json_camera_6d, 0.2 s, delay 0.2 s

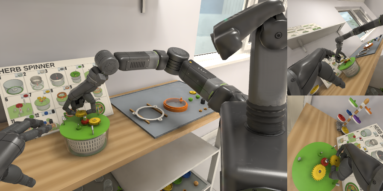R -233 74 700, -2 92 40, -99 5 -16, 21, tips 17 22 106, 18 71 108, 6 44 63, -10 43 56, -22 42 50. L -231 128 408, 10 29 95, -12 95 -27, 96, tips 15 12 123, 21 -106 124, 4 -106 125, -13 -107 122, -28 -104 102. Base. Camera 467, 2 -91 -40
{"right": {"position": [-0.233, 0.074, 0.700], "rotation": [0.171, 0.399, -0.901, -0.985, 0.053, -0.163], "gripper": 0.021, "thumb": [0.017, 0.022, 0.106], "index": [0.018, 0.071, 0.108], "middle": [0.006, 0.044, 0.063], "ring": [-0.010, 0.043, 0.056], "little": [-0.022, 0.042, 0.050]}, "left": {"position": [-0.231, 0.128, 0.408], "rotation": [0.987, 0.085, -0.133, -0.119, 0.955, -0.273], "gripper": 0.096, "thumb": [0.015, 0.012, 0.123], "index": [0.021, -0.106, 0.124], "middle": [0.004, -0.106, 0.125], "ring": [-0.013, -0.107, 0.122], "little": [-0.028, -0.104, 0.102]}, "base": [0.000, 0.000, 0.000]}

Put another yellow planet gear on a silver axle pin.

{"right": {"position": [-0.232, 0.075, 0.703], "rotation": [0.171, 0.399, -0.901, -0.985, 0.053, -0.163], "gripper": 0.005, "thumb": [0.017, 0.029, 0.104], "index": [0.019, 0.062, 0.105], "middle": [0.006, 0.045, 0.064], "ring": [-0.010, 0.044, 0.056], "little": [-0.022, 0.042, 0.050]}, "left": {"position": [-0.231, 0.128, 0.408], "rotation": [0.987, 0.086, -0.133, -0.120, 0.954, -0.274], "gripper": 0.096, "thumb": [0.015, 0.012, 0.123], "index": [0.021, -0.106, 0.124], "middle": [0.004, -0.106, 0.125], "ring": [-0.013, -0.107, 0.122], "little": [-0.028, -0.104, 0.102]}, "base": [0.000, 0.000, 0.000]}
